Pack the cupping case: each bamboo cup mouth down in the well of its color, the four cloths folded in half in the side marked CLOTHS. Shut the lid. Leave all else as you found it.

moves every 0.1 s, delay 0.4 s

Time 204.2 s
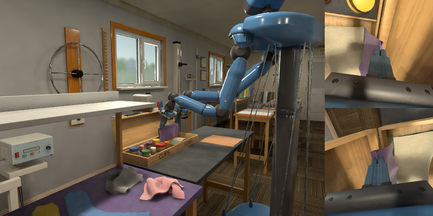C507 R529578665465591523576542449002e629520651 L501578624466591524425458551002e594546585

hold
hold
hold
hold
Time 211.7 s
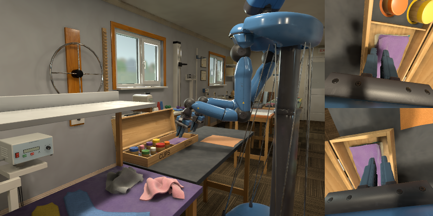C507 R558590647473594519578533447013e653538645 L529589605472594518422467553013e622549576

hold
hold
R503500501500500499529 L503500501499500499530
R507500502 L507500502
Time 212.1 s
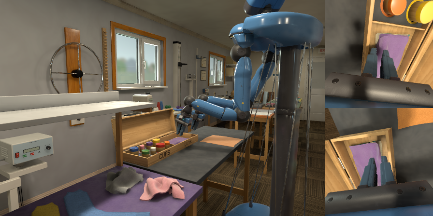C507 R559587646474595518579531447013e653538645 L530587604474595518422469553013e621549576

R513500503499501499500 L513500503
R519500505 L519500505499500499500
R525500507498500498500 L525499508499500498500
R529501509498500497500 L529500510498500497500
R532501511498500496500 L532501511498500496500
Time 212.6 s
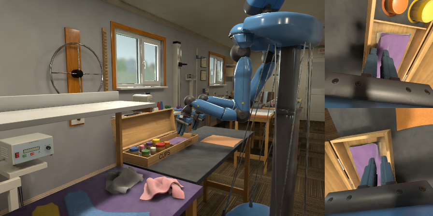C507 R560587647475595518579531447013e654539646 L532587605475595517421470554013e622549576

R534502512498500496500 L533501512498500496500
R533502512498500497500 L533502513498501497500
R533502513498500497500 L533502514498501497500
R533502514498501496500 L533502515498500496500
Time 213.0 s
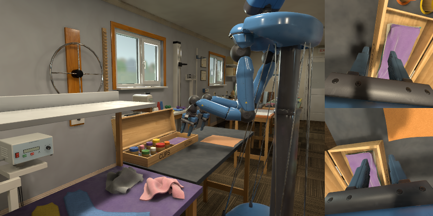C507 R570587650478596515579527446042e662543647 L542587608477596515420473554043e629549573

R532502515497501496500 L532503516498500496500
R531504517497500496500 L530504517498500496500
R530505518498500496500 L530505518498500496500
R529506518498500496500 L530506519498501496500
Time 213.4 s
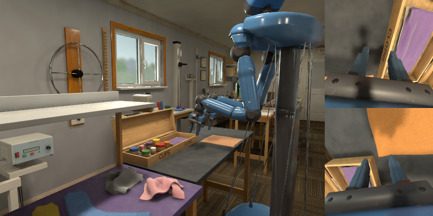C507 R585588655482598512581521445042e674547650 L556588614482598511420479555043e634547567

R529507518498500496500 L529507519498501496500
R529508518498501496500 L529508519498500495500
R529509519498501496500 L529509519498500495500
R529510518498500496500 L528510519498501496500
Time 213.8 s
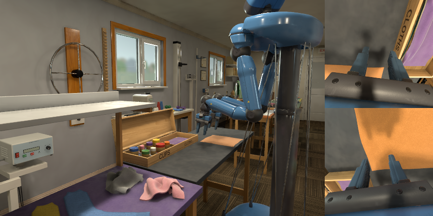C507 R599590663488599508581515444042e684549651 L570590621487599508418485556043e633546561

R528511517498500497500 L527512518498501496500
R526512515498500497500 L525512516498500497500
R522512512 L523512513499500497500
R518512508499500498500 L519512509
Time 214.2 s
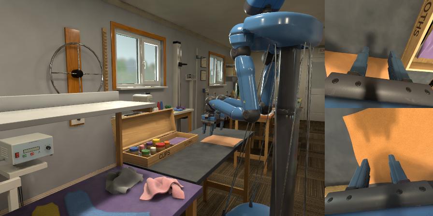C507 R612593671494600505582508443042e692549651 L583593629493600504418492557043e628547559

R515512506 L514511506500500498500
R512512504500500499500 L512511504
R511513503500500499500 L511513504499500499500
R509514503 L509514503
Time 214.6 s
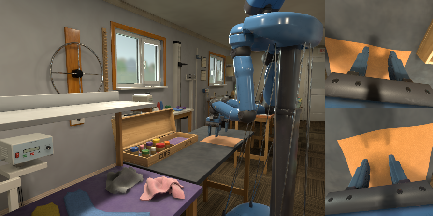C507 R623598677498600502582503443042e699549649 L594598636497600501418497558043e623548561

R507514502 L507514502
R505511501 L504512501
R502508500 L502508500
R500506500 L500505500
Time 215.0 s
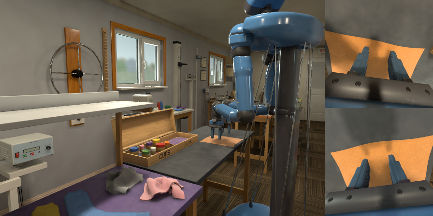C507 R629604679500600501582501443042e703549648 L600604638499600500418499557043e621548561

R500505500 L500505500
R500504500 L500504500
R500504500 L500504500
R500504500 L500504500
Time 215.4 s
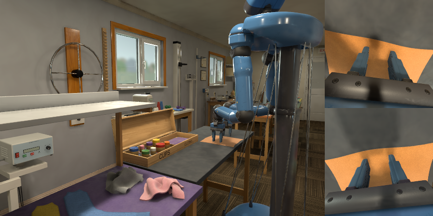C507 R631609680500600501582501443042e704549647 L602609639499600500418500557043e621548561

R500503500 L500503500
L500502500
hold
hold
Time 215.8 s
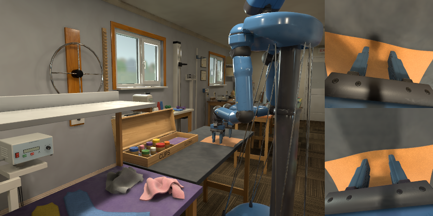C507 R631611680500600501582501443042e704549647 L602611639499600500418500558043e621548562

R500501500499500500497 L500502500500500500497
hold
hold
hold
L500502500500500500497
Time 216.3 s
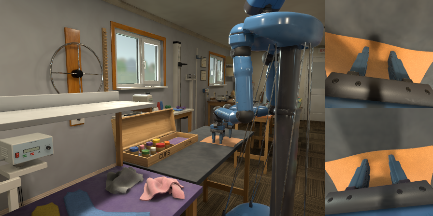C507 R631612680500600501582501443042e704549647 L602612639499600500418500558043e621548562

R500501500500500500497
L499502500500500500497
R500501500500500500497
L500502500501500500497
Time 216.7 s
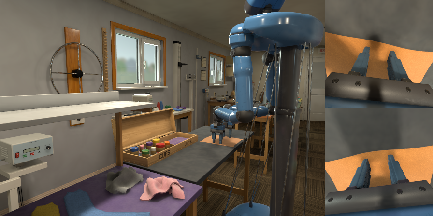C507 R631612680500600500582500443040e704549647 L602612639499600500418500558041e621548562

R500501500500500500497
L500502500500500500497
R500501500500500500497
L499502500500500500497
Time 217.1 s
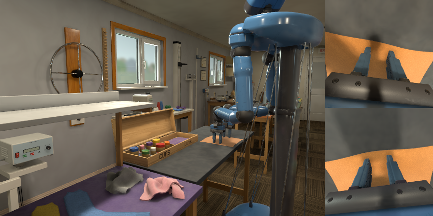C507 R631612680500600500582500443035e704549647 L602612639500600499418500558036e621548562

R499501500500500500497
L499502500500500500497
R500501500500500500497
L500502500500500500497
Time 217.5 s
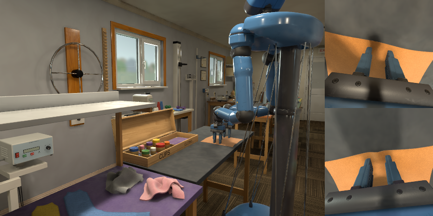C507 R631612680500600500582500443030e704549647 L602612639500600500418500558032e621548562

R500501500500500500497
L500502499500500500497
R500501500500500500497
L500502499500500500497
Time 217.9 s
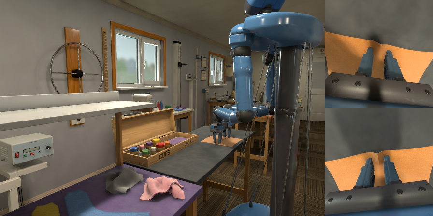C507 R631612680500600501582500443024e704549647 L602612639500600500418500558027e621548562

R500501500500500500497
L500502499500500499497
R500501500500500500497
L500502499499500500497
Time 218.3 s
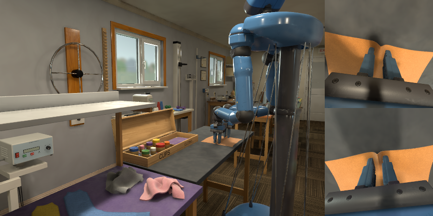C507 R631612680500600501582500443019e704549647 L602611639499600500418499557022e621548562

R500502500499500500497
L500502499500500500497
R501501500500500499497
L500502499499500500497
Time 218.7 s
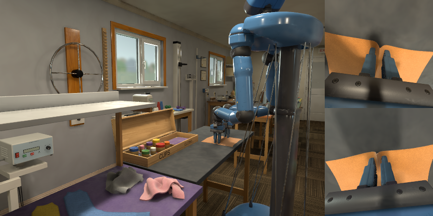C507 R631612680500600501582501443014e704549647 L602611639500600501418500557018e621548561

R501502500500500500497
L501502499499500500497
hold
L501502498500500500497
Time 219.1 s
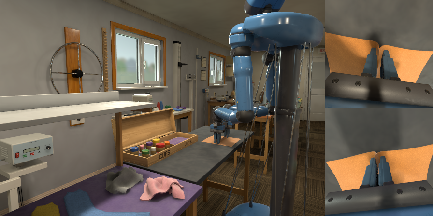C507 R631611680500600500582500443008e704549647 L602611639500600501418499557012e621548562

hold
hold
hold
hold
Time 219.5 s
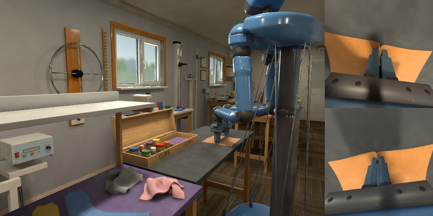C507 R631612680500600500582501443003e704549647 L602611639499600500418499557008e621548562

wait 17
R501501500500500499497 L500502498499500499497
hold
hold
hold
hold
hold
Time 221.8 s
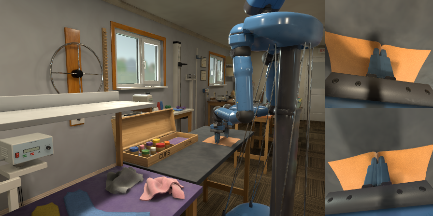C507 R631612680500600500582500443003e704549647 L602611639500600501418499557003e621548561

hold
hold
hold
R501500500 L501500499
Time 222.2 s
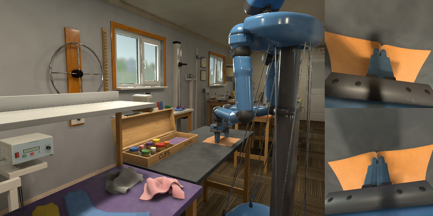C507 R631612680500600500582500443003e704549647 L602611639500600501418500557002e621548561

R501497500 L501498499
R501493500 L500494499
R501489500 L500490499
R501488500 L500487499
R500487500 L500487499
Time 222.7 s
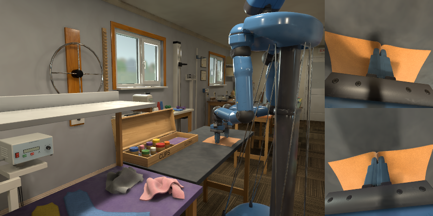C507 R631611680500600500582500443002e704549647 L602611639500600500418500557002e621548561

R500486500 L500486500
R500485500 L499485500
R499483500 L499483500
R499481500 L499481500
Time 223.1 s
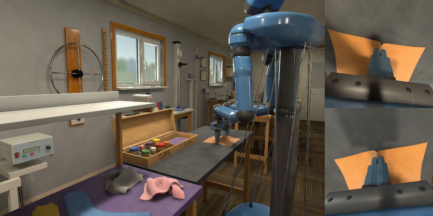C507 R631607680500600500582500443002e704549647 L602607639500600501418500557002e621548561

R499480500 L499480499
R498480500 L499480499
R498480500 L498480500
R497480500 L497480500
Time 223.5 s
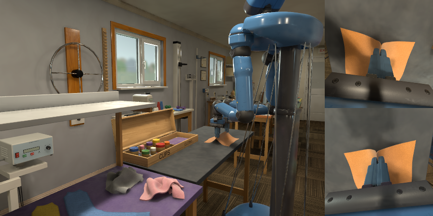C507 R631598680500600500582500443002e703549647 L602599639500600500418500557002e621548562

R495479499500499501500 L495480498500500501500
R492479498501499502500 L493480497500499502500
R487479494502500502500 L488479494501499503500
R483479491503500503500 L483479491503500504500
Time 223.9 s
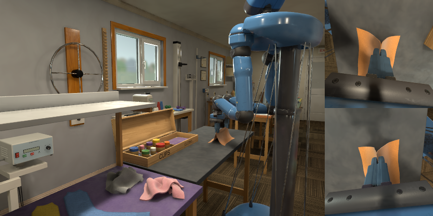C507 R630590680500600500582500443002e701549648 L601590639500600500418500557002e621548563

R479481489503500505500 L479481488503500505500
R476484488503500505500 L476484487503500505500
R474487487503500505500 L474487486503500505500
R473489486503500505500 L473489485503499505500
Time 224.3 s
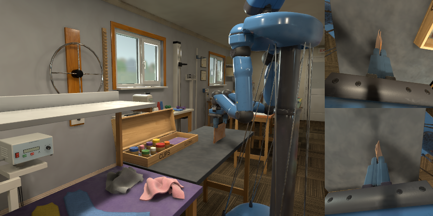C507 R625581678497600503582504443002e698549650 L597581637497600502418496557002e621548564

R474490485503500504500 L473490485502499505500
R474491485503499504500 L474491485502500505500
R473492485502499504500 L474492484502500505500
R473493485502500504500 L473492484502500505500
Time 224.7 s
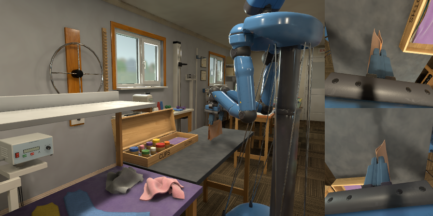C507 R615575672490599507582513444002e692549651 L586575631490599507418488556002e625548561

R472493485502500504500 L472493484502500504500
R472494485503500504500 L472494485502500504500
R472495486503500504500 L472494486502499504500
R472496486502500504500 L472495486502499504500
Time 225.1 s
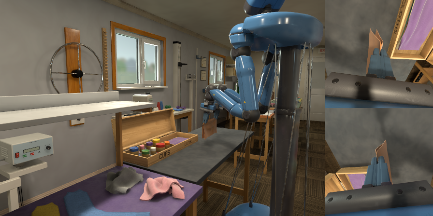C507 R601571665484598512581520445002e683548652 L573571623483598511419480555002e630547562

R471496487502500504500 L471496486502500504500
R471496488502500503500 L470496487502500504500
R471497490502500503500 L470497489502500504500
R470498491502500504500 L471499491502500504500
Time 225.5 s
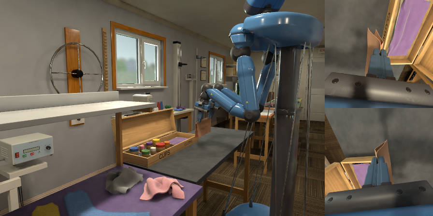C507 R591568659479597515580526446002e676547651 L562568618479597515420474554002e632547566

R470499492502500503500 L471499492502500504500
R471499494502500503500 L471498493502499503500
R471499495502499503500 L471498494501499503500
R471499496502500503500 L470499495501500503500
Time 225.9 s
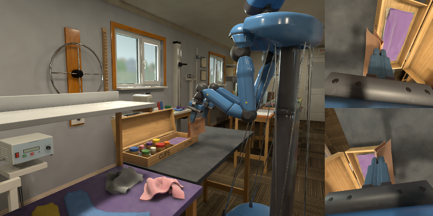C507 R576567653473595518578532447002e665544648 L548567612473595518422468553002e628549573

R471499498502500503500 L470499497502500503500
R471499500 L471499500
R472499503501500502500 L472499503501500502500
R473499507501500503500 L472499507501500503500
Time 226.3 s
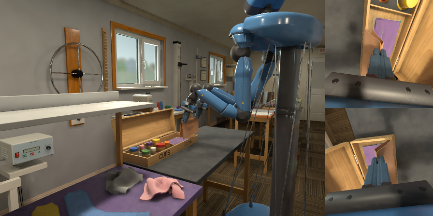C507 R563567651470593521577537448002e655540646 L535567609470593521423463552002e620549576

R476500511501500502500 L475500511
R478500514501500501500 L479500513
R479501515 L480500514501500501500
R480501515501500501500 L480501514
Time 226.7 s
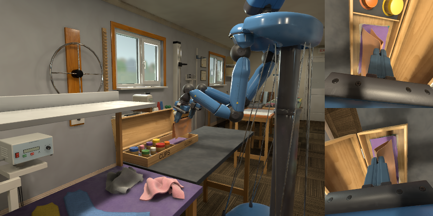C507 R552567651468592523576540448002e648536646 L524566610467592522424460551002e613549579

R481502514 L481502513501500501500
R483503512500500501500 L482502511
R485503510 L485503509500500501500
R488503509 L488504508
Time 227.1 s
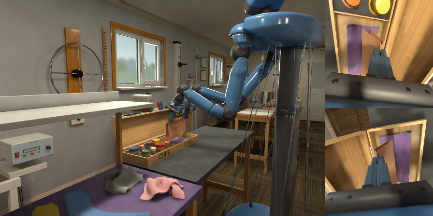C507 R541567658466591524575541449002e639529648 L513567617466591523425459551002e602548582

R491506507 L491506507
R493508506 L492507506
R494509505 L493509504
R494510504 L494511503
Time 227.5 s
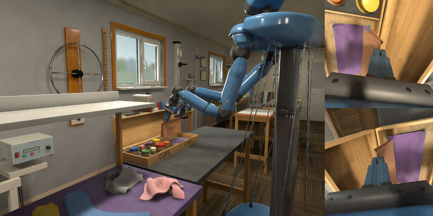C507 R534569663466591524575542449002e634524650 L506569621465591523425458551002e596547584

R495511504 L495511503
R496509503 L496509503
R497507502 L497507502
R499504501 L498504501
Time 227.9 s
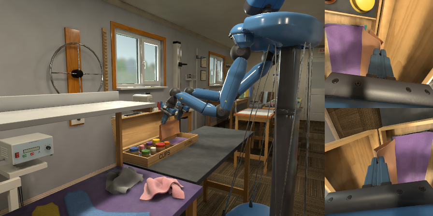C507 R531572665466591524575542449002e631522650 L503572623465591523425458551002e594546585

R500502501
hold
hold
hold
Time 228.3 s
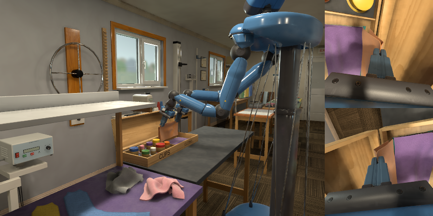C507 R529576666466591524575542449002e629520651 L501576624465591523425458551002e594546585

hold
hold
hold
hold
